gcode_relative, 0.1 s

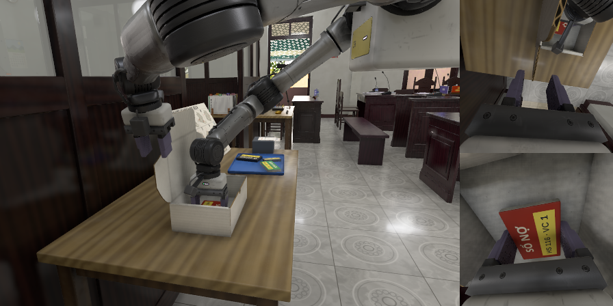R 467 31 804, -1 -1 -100, 100 1 -1, 74. L 540 186 1019, 0 -26 -97, -100 0 0, 40. Base. Camera 225 758 1172, 23 -94 -26, -97 -23 -3

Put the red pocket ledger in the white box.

T1 G91 G1 X-0.4 Y-0.1 Z-1.8 A0.0 B0.0 C0.0 S86.1
